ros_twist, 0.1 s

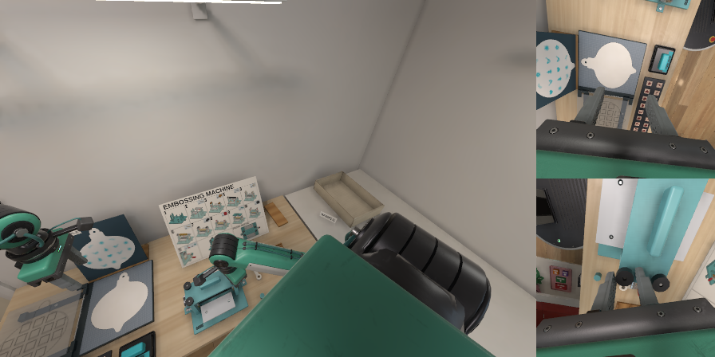R 392 -153 137, 0 0 -100, 100 8 0, 28. L 608 159 333, 0 0 -100, -95 31 0, 59. Base. Camera 115 -57 844, 54 -52 -66, -69 -73 0

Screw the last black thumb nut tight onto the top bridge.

right_twist: {linear: {x: 0.004, y: -0.003, z: -0.002}, angular: {x: 0.00, y: 0.00, z: 0.00}}
right_gripper: {position: 0.033}
left_twist: {linear: {x: 0.000, y: 0.000, z: 0.000}, angular: {x: 0.00, y: 0.00, z: 0.00}}
left_gripper: {position: 0.059}
cmd_vel: {linear: {x: 0.000, y: 0.000}, angular: {z: 0.00}}
